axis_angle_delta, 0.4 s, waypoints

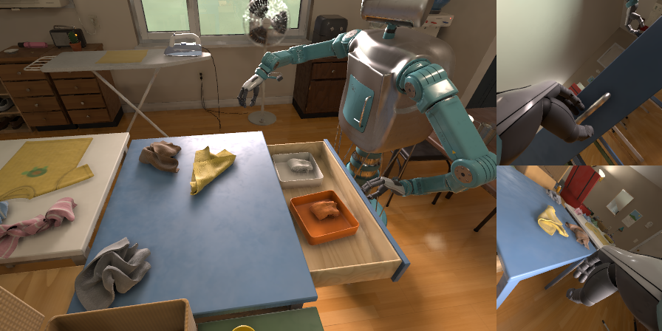R 587 -197 219, 16 7 -98, 89 41 17, 24, tips 15 27 125, 21 67 125, 4 67 125. L 194 304 41, 82 0 -57, -57 0 -82, 35, tips 15 -22 125, 21 -71 125, 4 -72 126. Base. Camera 782 958 785, -13 -77 -63, -99 16 1

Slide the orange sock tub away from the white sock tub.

right position: 0.0 0.0 0.0; gripper: 2.4; thumb: 0.0 0.0 0.0; index: 0.0 0.0 0.0; middle: 0.0 0.0 0.0
left position: -1.8 0.1 5.8; rotation: -0.57 0.81 -0.11 0.3; gripper: 3.5; thumb: 0.0 0.0 0.0; index: 0.0 0.0 0.0; middle: 0.0 0.0 0.0
base: 0.0 0.0 0.0
